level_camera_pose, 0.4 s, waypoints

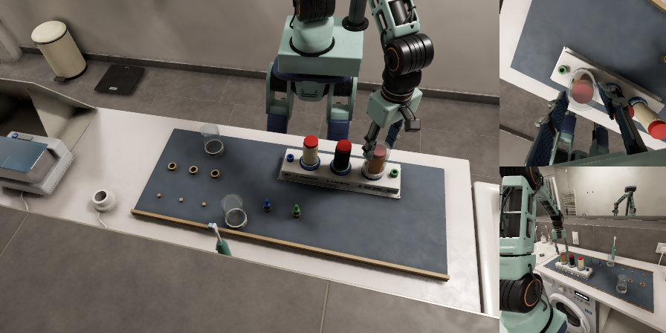R 257 751 575, 0 100 0, -88 0 -48, 56. Base. Camera 914, -8 81 58, 100 9 0
R564688394500600500412500452056 B500500500

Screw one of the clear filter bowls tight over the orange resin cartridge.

R564687394500600499422500437071 B500499500
